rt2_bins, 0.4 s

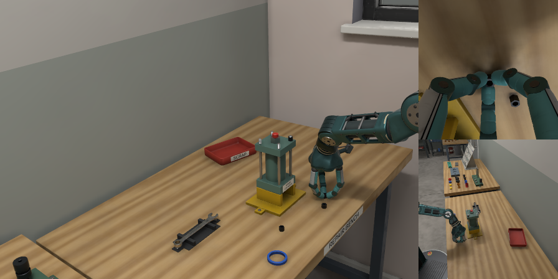R 431 86 17, 0 0 -100, -94 34 1, 7, tips 0 -10 152, 12 7 152, -10 6 151. Base. Camera -562 748 729, 87 -28 -41, -33 -94 -7

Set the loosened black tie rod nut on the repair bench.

0 128 128 128 128 128 128 254 128 120 133 138 134 137 118 133 136 128 128 128
